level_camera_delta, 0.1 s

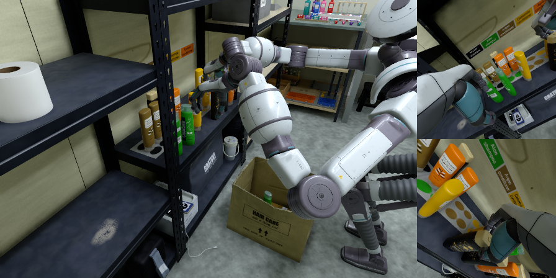R 37 543 1334, 19 91 37, -89 0 46, 44, tips 21 26 153, 30 90 155, 6 90 155. L -1 495 938, -13 99 7, 87 15 -46, 60, tips 21 -17 153, 30 -98 154, 6 -98 154. Base. Camera 1339, 0 55 83, 100 0 0

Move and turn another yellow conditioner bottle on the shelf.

R499478498500499500503t500499500i500501500m500501500 L500500500500500500501t500500500m500500500 B500500500
